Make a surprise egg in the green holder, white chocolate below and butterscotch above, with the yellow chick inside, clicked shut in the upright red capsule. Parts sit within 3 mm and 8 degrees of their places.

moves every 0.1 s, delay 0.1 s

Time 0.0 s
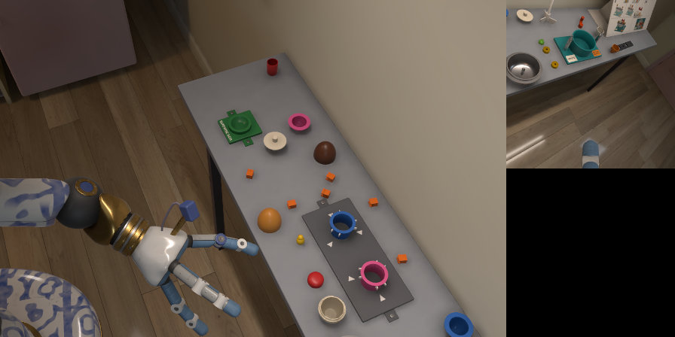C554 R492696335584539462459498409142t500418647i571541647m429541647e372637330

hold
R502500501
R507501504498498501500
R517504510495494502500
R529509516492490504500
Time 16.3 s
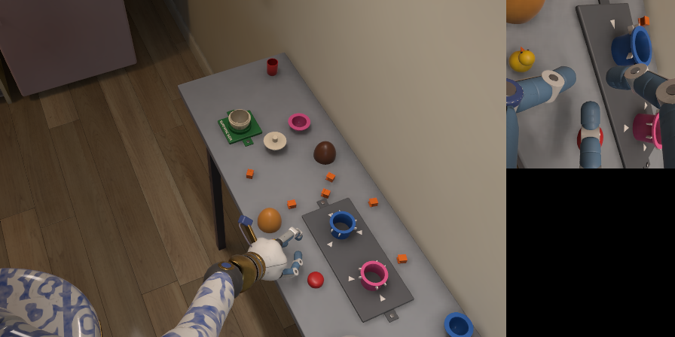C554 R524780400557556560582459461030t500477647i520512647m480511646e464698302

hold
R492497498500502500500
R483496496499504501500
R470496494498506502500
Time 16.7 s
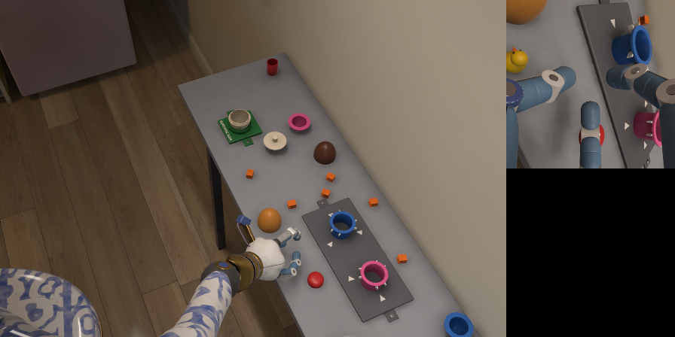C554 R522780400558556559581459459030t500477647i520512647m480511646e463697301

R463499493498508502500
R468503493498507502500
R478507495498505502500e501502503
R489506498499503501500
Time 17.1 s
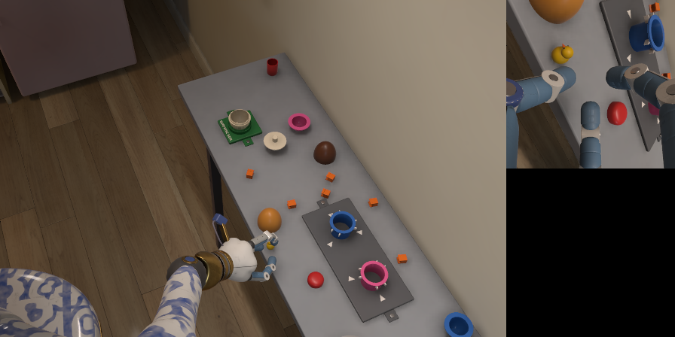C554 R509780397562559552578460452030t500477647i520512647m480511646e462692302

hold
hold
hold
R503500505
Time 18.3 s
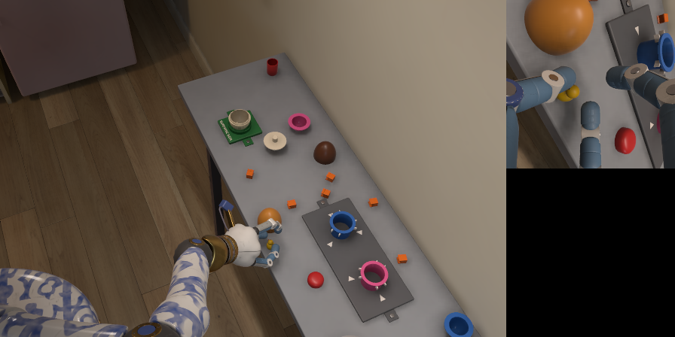C554 R513784407562560550578460451030t500477647i520512647m480511646e467696312

R500507500
R500504500
hold
hold
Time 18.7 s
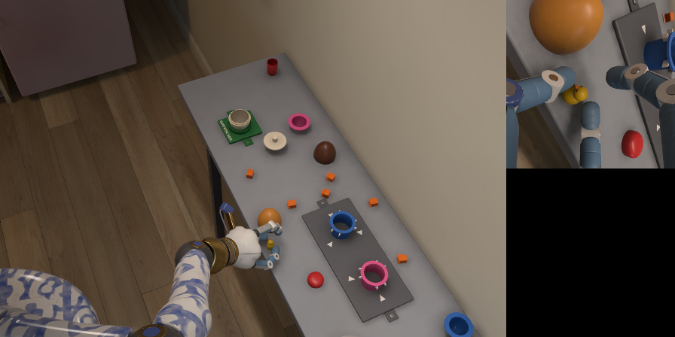C554 R513787407563560550578460451030t500477647i520512647m480511646e467699312

hold
Rt500505500i495497500m504498500
Ri491495500
Rt500505500i496497500m504498500
Rt500505500i495497500m504498500
Rt500505500m504498500
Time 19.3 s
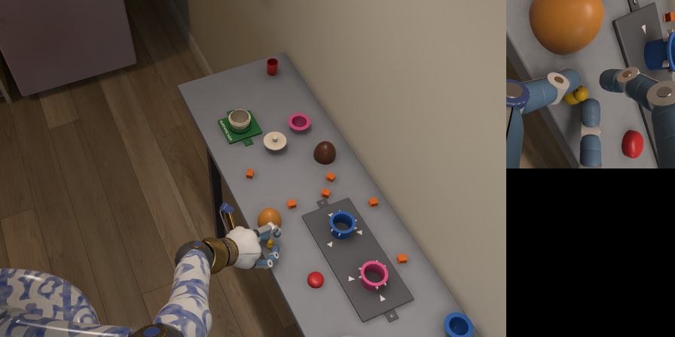C554 R513787407562560550578460451019t500482647i514508647m484509647e468699312

Rt500502500i499500500m502499500
Rt500504498i495497497m505497497
Rt500504498i494497497m506496497
R500496500i495497498m505496498
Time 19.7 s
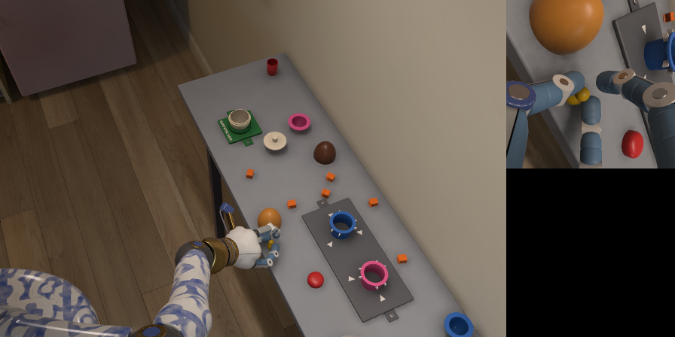C554 R513787407562560550578460451013t500486647i511507646m486508647e468699312

R500489500
R500479500m502496499
R500470500t500504498e491473499
R500464500e487467499
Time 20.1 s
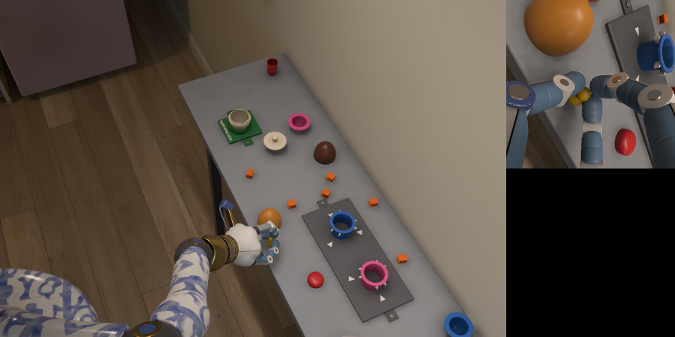C554 R513783407562560550578460451008t500486646i507504644m488508646e466695312

R500462500m502495498e485465500
R500466500e485468501
R500474500e488476501
R500484500e492486501
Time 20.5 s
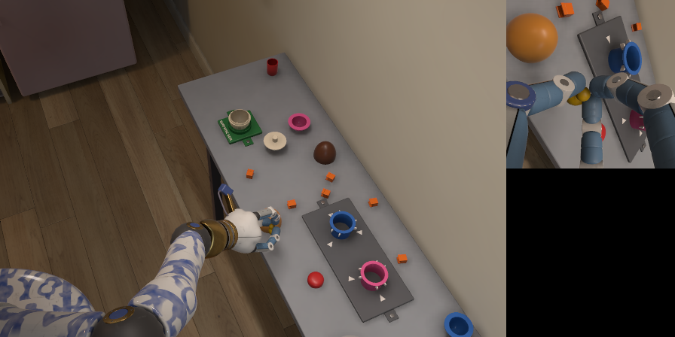C554 R513768407563560550578460451008t500486646i507504644m488508646e461681312

Re497495501
hold
hold
B501503500
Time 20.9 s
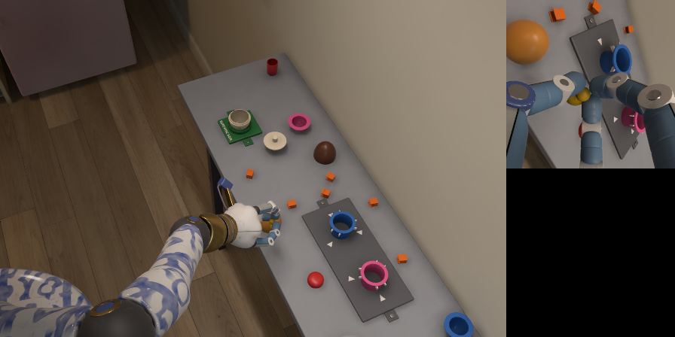C554 R513764407562560550578460451008t500486646i507504644m488508646e458678313

B504511500
B507523500
B511535500
B515546500
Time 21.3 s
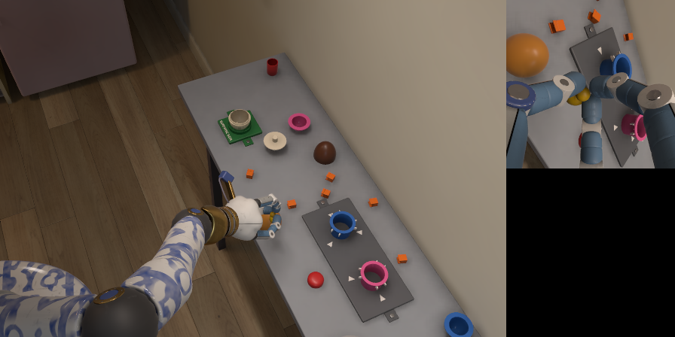C554 R513764414562560550578460451008t500486646i507504644m488508646e459678317

B518554500
B519560500
Rt500505498m502494498 B520563500
R500499500 B520563500
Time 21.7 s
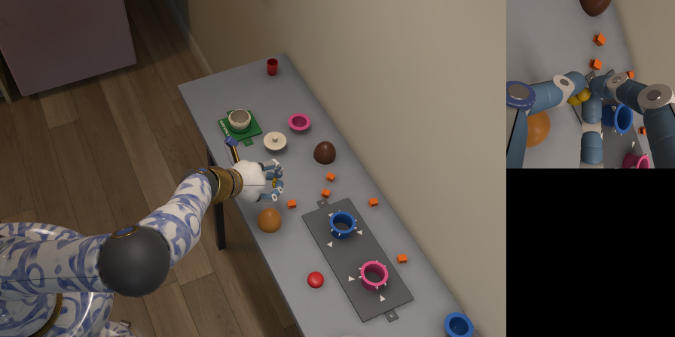C554 R515764438562560550578460451008t500486646i507504644m488508646e461678340

B519560500
B518555500
B516547500
B512538500
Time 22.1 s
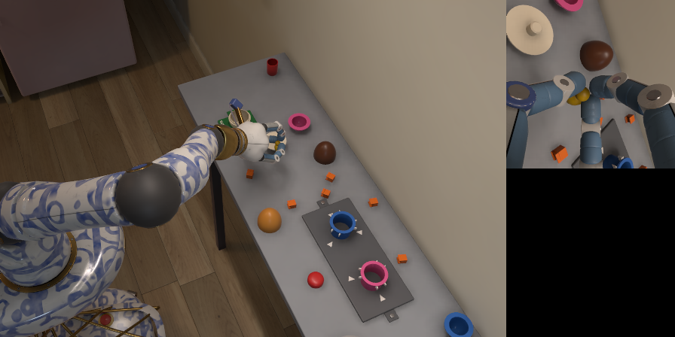C554 R518764464563560550578460451008t500486646i507504644m488507646e463678366

B508526500
B504514500
hold
hold
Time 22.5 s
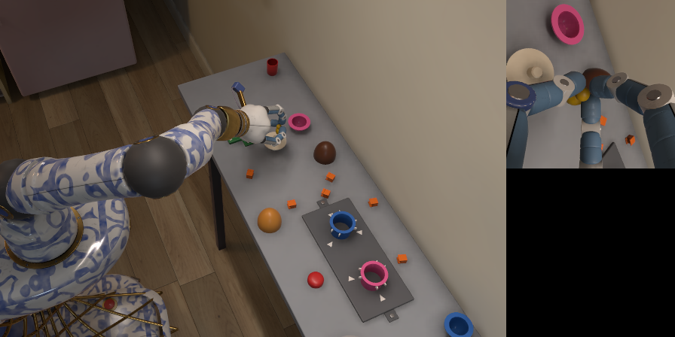C554 R518764474563560550577460451008t500486646i507504644m488507646e464678379

hold
hold
hold
hold
R499499508500499500500
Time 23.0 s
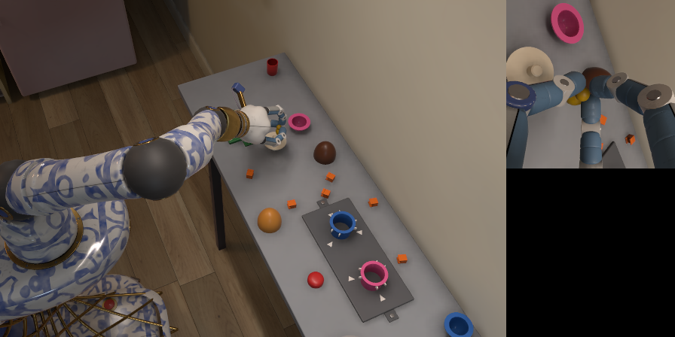C554 R518764474562560550578460451008t500486646i507504644m488507646e464678379

R499499518500498500500
R498500531500497500500
R498500540500496500500
R497499548500495500500e507506536
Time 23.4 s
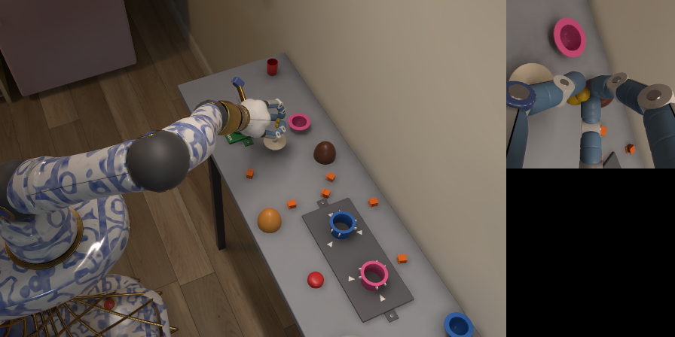C554 R518764478562560551578460453008t500486646i507504644m488508646e466678384

R497499551500495500500e506508538
R497500551500495500500e505508539
R497500552500495500500e503509540
R497501550500494500500
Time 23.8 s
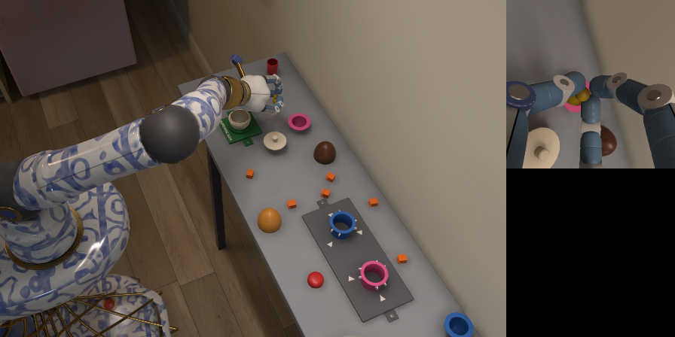C554 R517764502557560556582460459008t500486646i507504644m488507646e468681400

R496502550500494500500
R497504548500495500500
R497506546500495500500
R498510541500494499500e498519532
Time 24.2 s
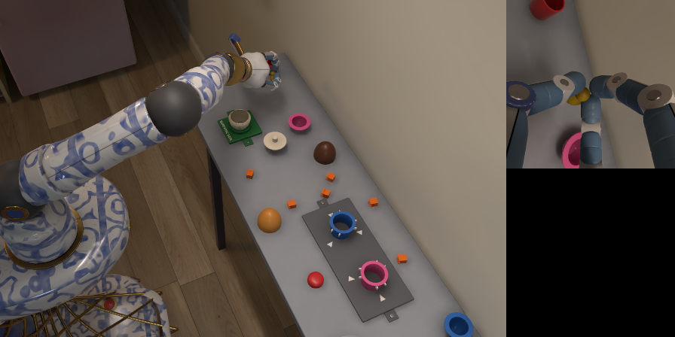C554 R516765523553560560585460465008t500486646i507504644m488507646e468685418

R498515536500494499500e499523527
R499518523500496500500
R499517511501497500500
R500510502
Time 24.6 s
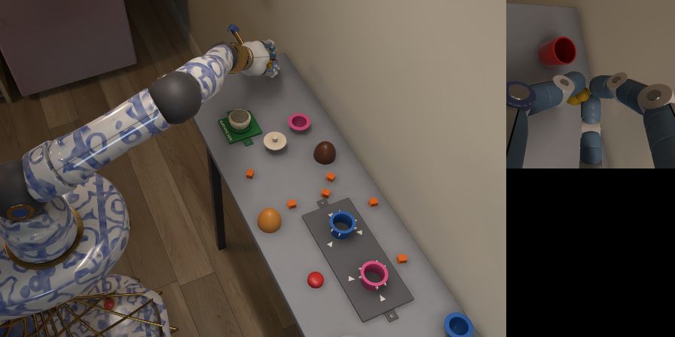C554 R515770538548561563587460472008t500486646i507504644m488507646e467693430

hold
R500500500
hold
R501500501
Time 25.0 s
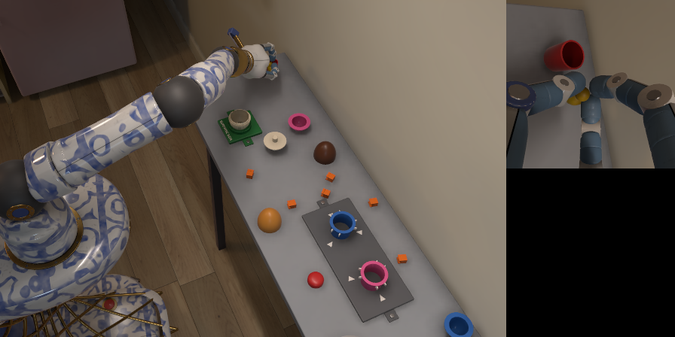C554 R515773539547560565588460473008t500486646i507504644m488507646e468696430

R501501506
R502502512
R502503518
R503503520
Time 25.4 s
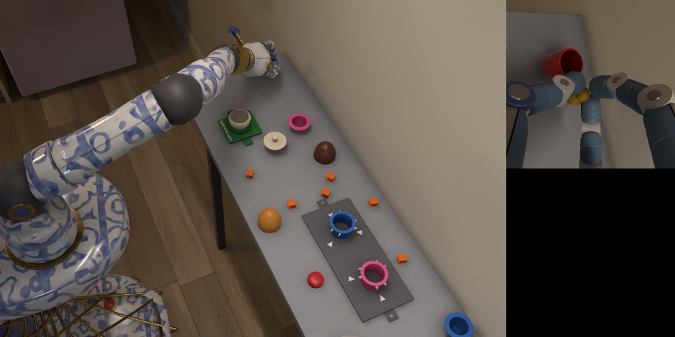C554 R516774542547560565588460473008t500486646i507504644m488507646e467697432

R502505518
R502507515
R501509509
R501508503
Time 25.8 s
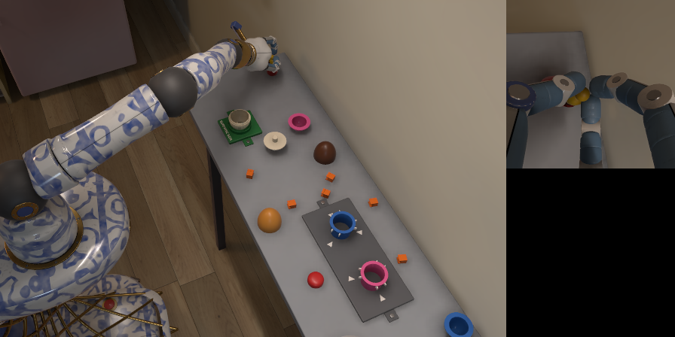C554 R517776549547560565588460473008t500486646i507504644m488507646e463700440

R501507499
R501506499
R500503500
hold
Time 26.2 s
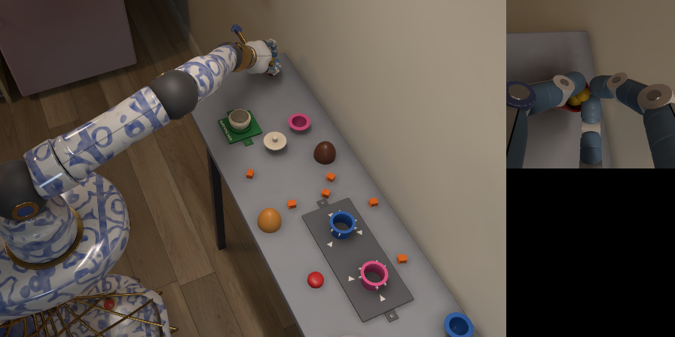C554 R517779550547560565588460473008t500486646i507504644m488507646e463703442

hold
Rt500503499m501496499
Rt500501500m501499500
Rt500499500m499500500
Rt500498500i501501500m499501500
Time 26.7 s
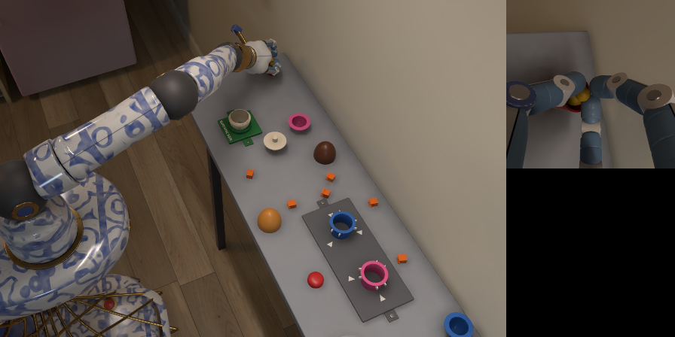C554 R517779550547560565588460473008t500487647i507504644m487508646e464704441

Rt500497500i502501500m498501500
Rt500497500i503502500m497501500
Rt500496500
Rm497501500
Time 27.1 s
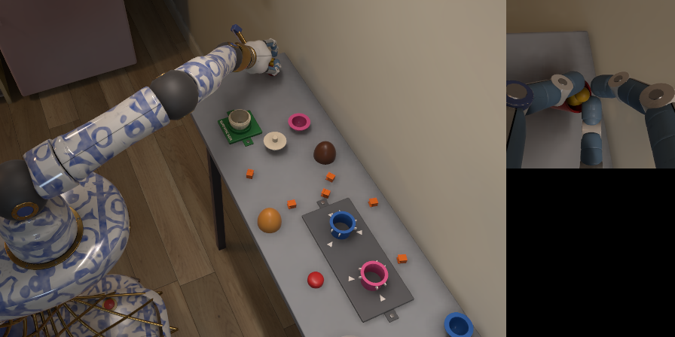C554 R517779550547560565588460473011t500485646i508505644m486509646e464703441

Ri503501501
Rm498500500
R500499500
R500497500t500501500
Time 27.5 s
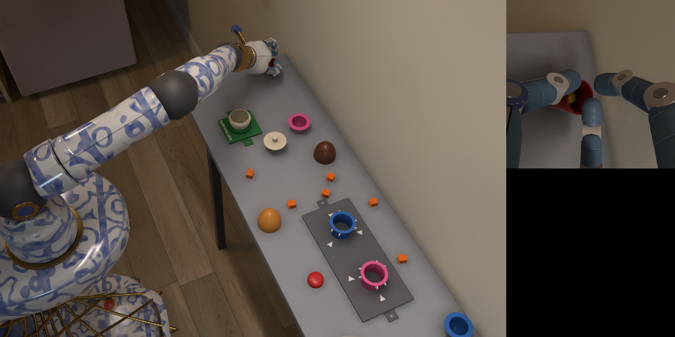C554 R517779550547560565588460473016t500482646i511506645m485510646e464704441

R500495500
Ri501501500m500500501
R500498500t500500501i503502501m501500501
hold
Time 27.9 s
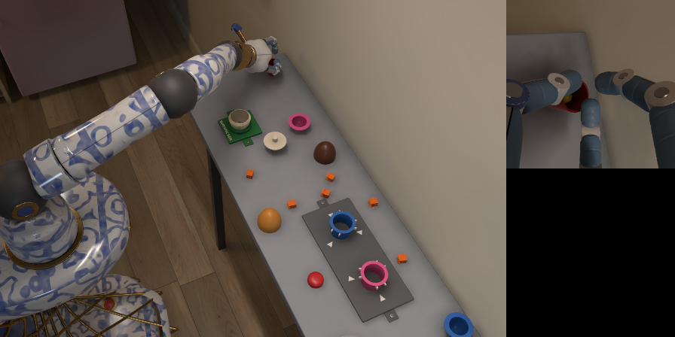C554 R517778550547560565588460473017t500483646i512507645m484509646e463703441

Rt500499500i503502501
R500499500t500497500i504502501m498501500
R500498500t500491500i508505501m493504500
R500497500t500487500i512507501m488506500
R500497500t500487500i513507500m488507500
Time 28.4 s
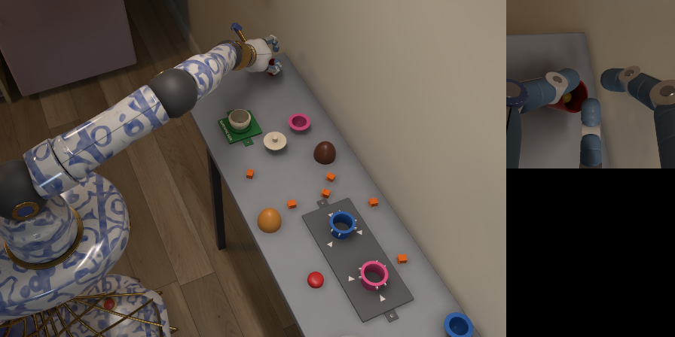C554 R517778550547560565588460473025t500479647i517510646m482510647e463702442

R500497500t500491500i509505500
R500497500
R500497500
R500497500
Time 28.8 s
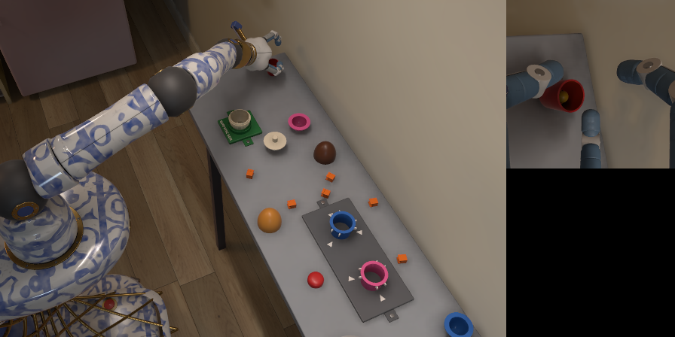C554 R517776550547560565588460473052t500466647i529517647m471517647e463701442

R500497500
hold
hold
R500499499
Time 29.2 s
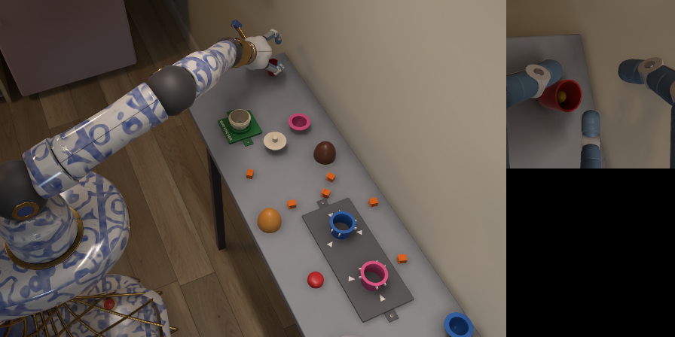C554 R517775550547560565588460473053t500465647i530517647m470517647e463701442

hold
R500500500
R502506500
R504511500e502510500
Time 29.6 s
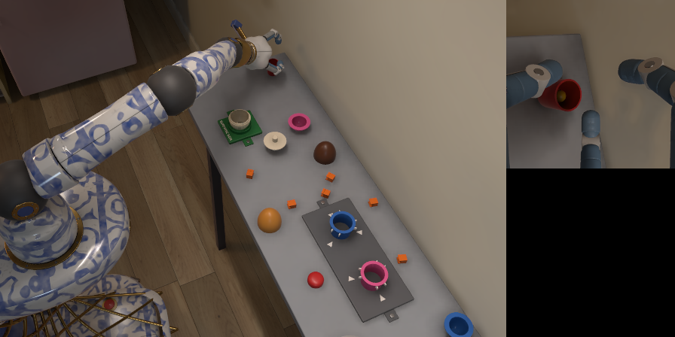C554 R517776550547560565588460473053t500465647i530517647m470517647e463700441

R504512500e502511501
R502510500e502510502
R500505500e501505500
R500502499e501502500
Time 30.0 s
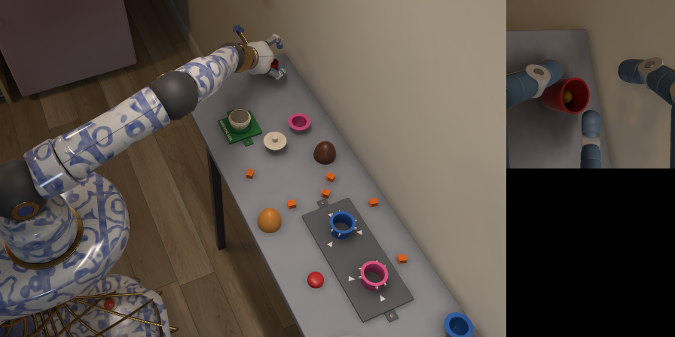C554 R518780550547560565588460473053t500465647i530517647m470517647e463704442

hold
hold
Rt500503500i497499500m503498500
Rt500505500i495498500m505497500
Rt500505500i495497500
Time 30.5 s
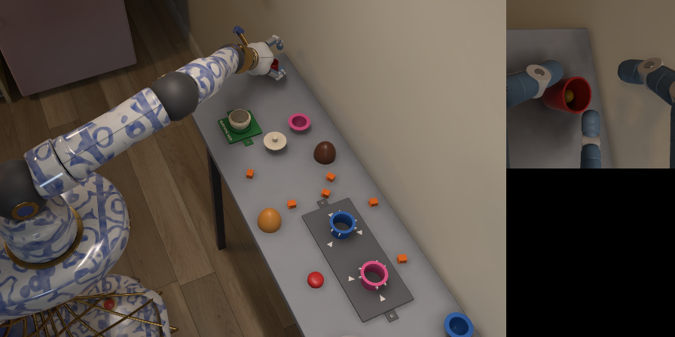C554 R518780550547560565588460473052t500466647i529517647m471517647e464705442

Rt500505500i495497500m505497500
Rt500505500i495497500m505497500
Rt500502499i498498499m503498499
Rt500505498i494496497m507496497
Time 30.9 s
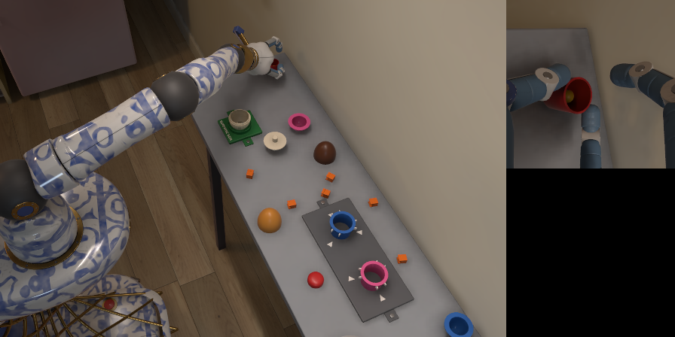C554 R518780550547560565588460473037t500473647i523513647m477513647e464705442

Ri495497498
R500499500m504496498
R500494500
R500488500
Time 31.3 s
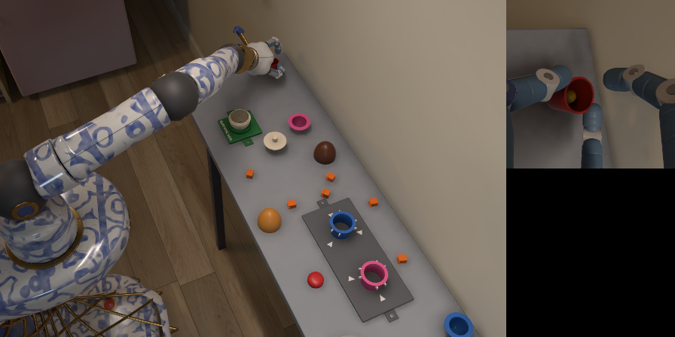C554 R518780550547560565588460473031t500474646i518510645m480514646e464705442

R499481500
R500477500e496483499
R499479500e497486499
R500484500e497489499
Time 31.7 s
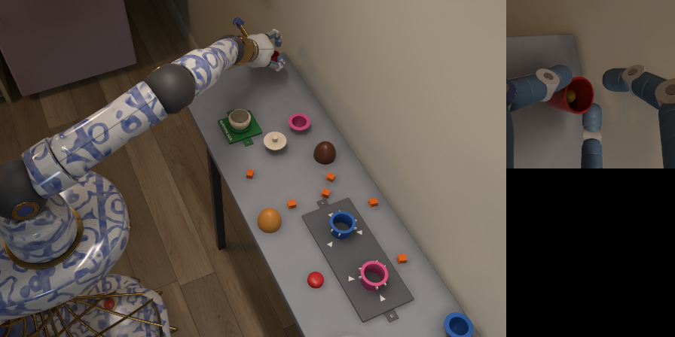C554 R518772550547560565587460473031t500474646i518510645m480514646e462699442

R500491500m502495499e498493499
Re499497499
hold
hold
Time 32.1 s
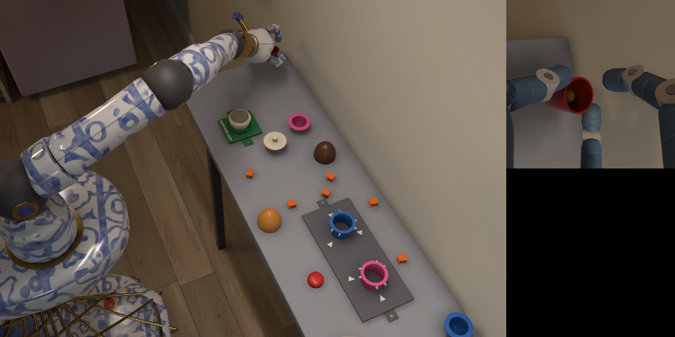C554 R518769550547560565588460473031t500474646i517510645m479513646e462696441

R500490499498499500500
R498481495497498501500
R492474483498496501500
R486474468499494501500e502463467
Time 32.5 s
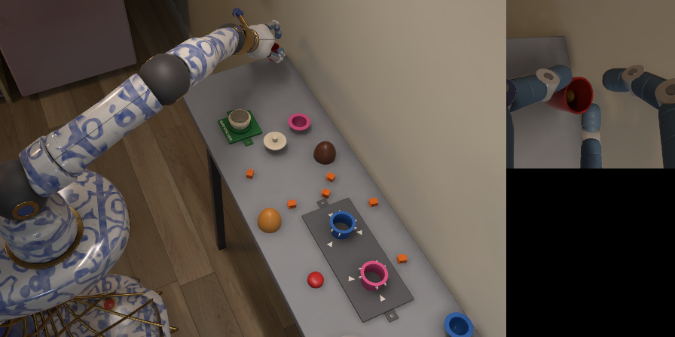C554 R517764548546562564588460476031t500474646i517510645m479513646e460693441

R481480456499493501500e504463457
R478488450499493501500e505469450
R477495448499493502500e508479446
R477499447500494502500e509487443
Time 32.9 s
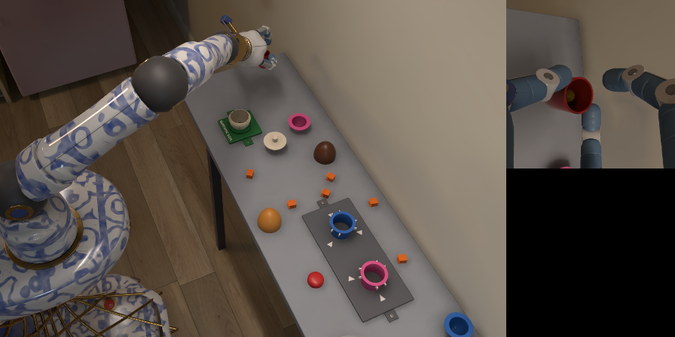C554 R511757533540562567590460483031t500474646i517510645m479513646e462679424

R477501448501494502500e507493443
R478503450501494501500e505498444
R479506453501494501500e504504446
R482509458501494502500e504510451
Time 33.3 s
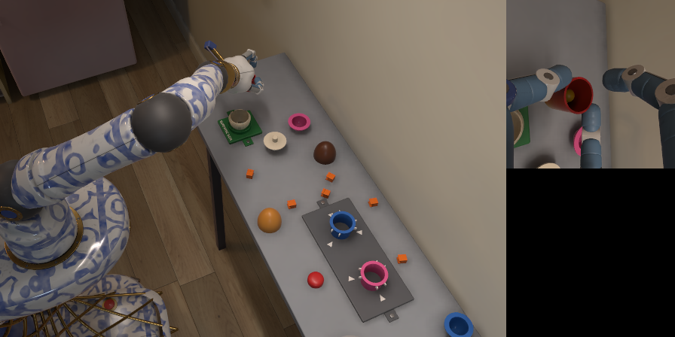C554 R500758509533563571592461491031t500474646i517510645m479513646e465676400

R487514469502495502500e506518461
R493515482503496502500e508522473
R497511493502497501500t500504499m502494499
hold
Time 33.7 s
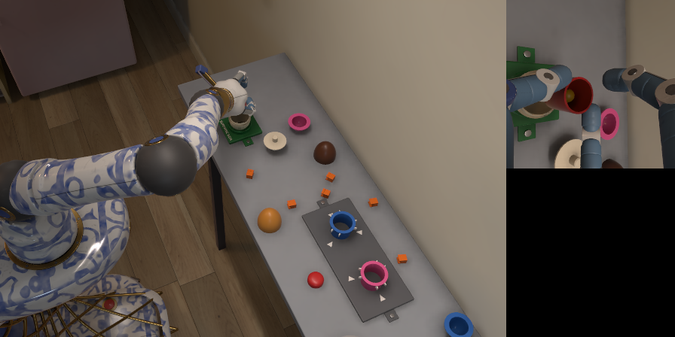C554 R495763498527561574593464496031t500474646i517510645m479513646e468682384

hold
hold
R499505500499500496500m505496498
R497509500498500492500
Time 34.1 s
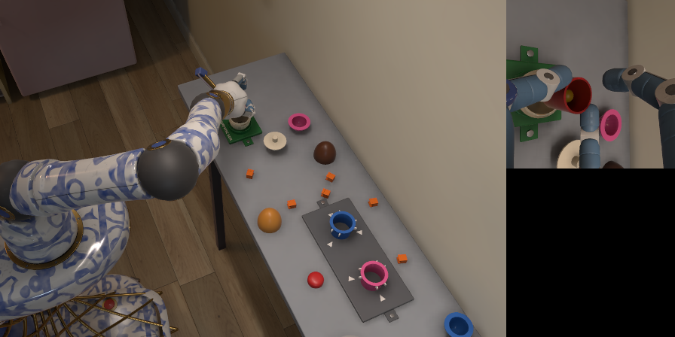C554 R495764498527561574593463497032t500474646i517510645m477512647e468684382

R497512500498500492500
R497513500498500494500
R498513500499501496500
R499513500
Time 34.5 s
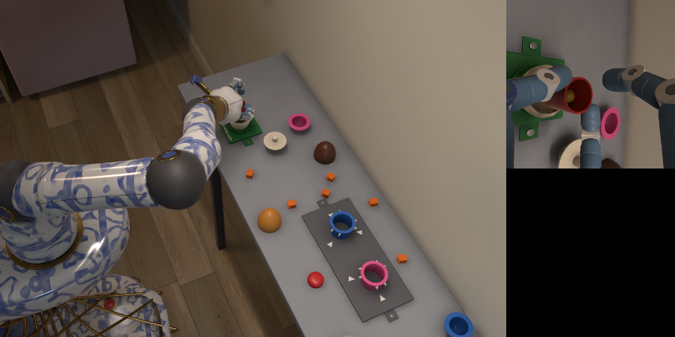C554 R494769498533560573588453498032t500474646i517510645m478513647e471690382

R500512500
R500512500
R500510500500500501500
R501508499501500503500
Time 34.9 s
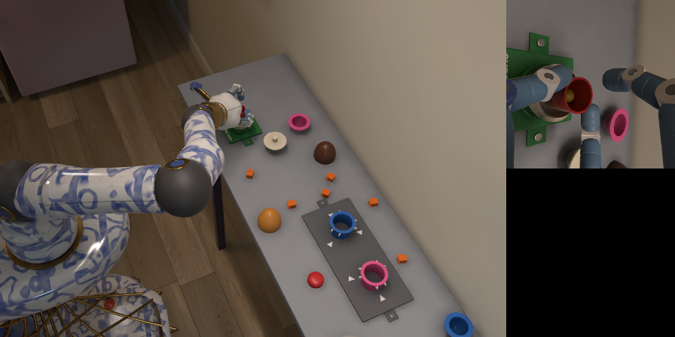C554 R494774498534560573588453498032t500474646i517510645m478513647e473696382

R502507499502500504500
R503506499502500505500
R502503499
hold
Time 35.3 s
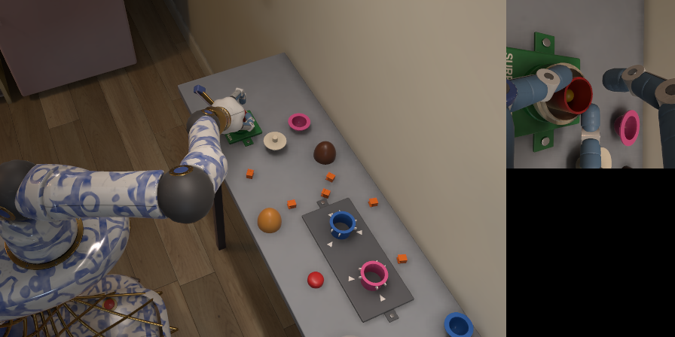C554 R495777498530560574591458497032t500474646i517510645m478513647e474699381

hold
hold
R499499500499500498500
R497499501498500495500
R497499501498500495500
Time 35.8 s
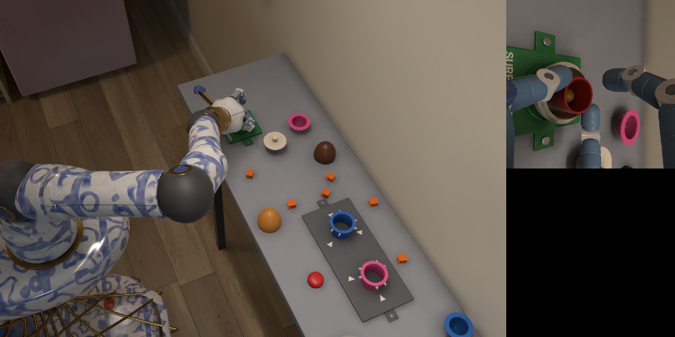C554 R495777498532560573590457497032t500474646i517510645m478513647e474699381

R498499501
hold
R501500500500500502500
R502501499502500504500
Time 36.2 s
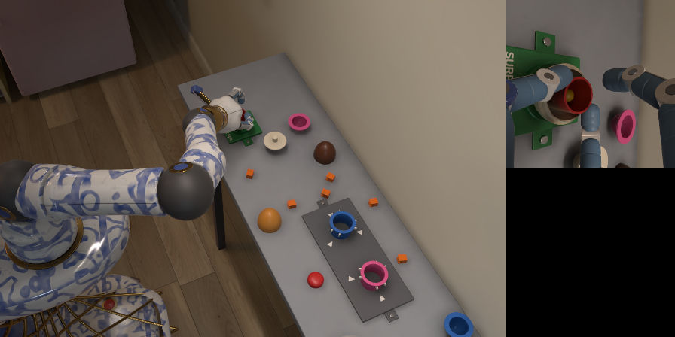C554 R494777498533560573589454498032t500474646i517510645m478513647e474699382

R503502499503500505500
R502501499502500504500
hold
hold
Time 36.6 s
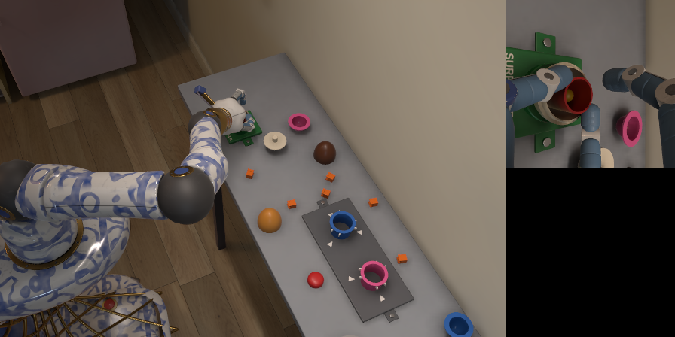C554 R495777498530560574591459496032t500474646i517510645m478513647e474700381

hold
R499499500498500497500
R498498501497500495500e501500503
R498498501498500495500
